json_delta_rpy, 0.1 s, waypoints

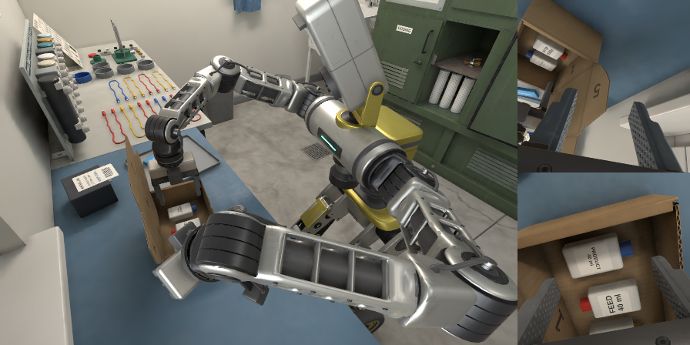R 516 -70 880, 0 1 -100, -100 -3 0, 87. L 530 240 1018, 31 -56 -77, 87 50 -1, 50. Base. Camera 495 536 1428, -25 -72 -64, -94 34 -2

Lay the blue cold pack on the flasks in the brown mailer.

{"right": {"position": {"x": -6.7, "y": -56.5, "z": 39.3}, "rotation": {"roll": -0.9, "pitch": 0.3, "yaw": -10.8}, "grip": 0.74}, "left": {"position": {"x": 0.3, "y": 0.3, "z": -0.3}, "rotation": {"roll": 0.1, "pitch": 0.0, "yaw": 0.1}}, "base": {"forward": 0.4, "left": -0.1, "turn_left": 0.0}}
